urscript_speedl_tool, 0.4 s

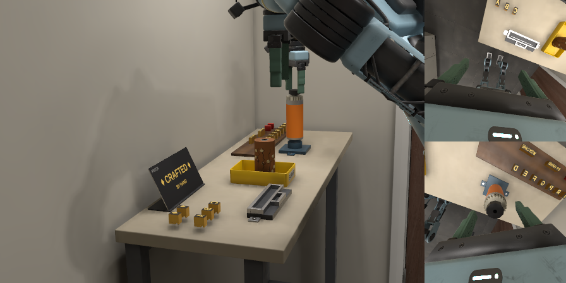R 260 232 1727, 0 100 0, -26 0 96, 85. L 130 119 1057, 0 100 0, 25 0 97, 110. Base. Camera 443, -1 23 97, 100 4 0

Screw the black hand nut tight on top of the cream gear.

speedl(in_tool([-0.013, -0.084, -0.125, 0.00, 0.00, 0.00]), a=5) # right
rq_move(1) # right
speedl(in_tool([0.000, 0.000, 0.000, 0.00, 0.00, 0.00]), a=5) # left
rq_move(0) # left
set_base([0.000, 0.000, 0.000])
